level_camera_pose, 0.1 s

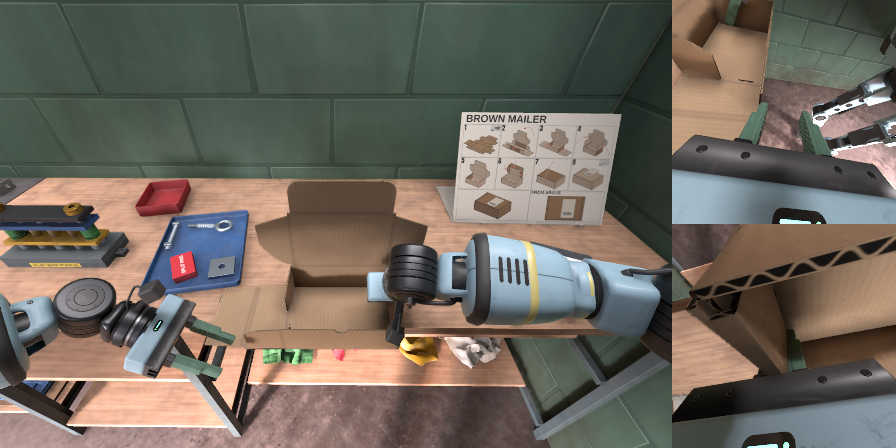R 115 508 367, 2 89 45, -100 2 1, 9. L -194 475 227, 86 50 -9, -11 1 -99, 44. Base. Head 0 40. Camera 528, 0 64 77, 100 0 0
R529627342502589545400502501009 L452619307586550491489501401044 B500500500 E500500

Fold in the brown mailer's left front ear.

R529629342503589545400503500007 L452619307586550490489501401038
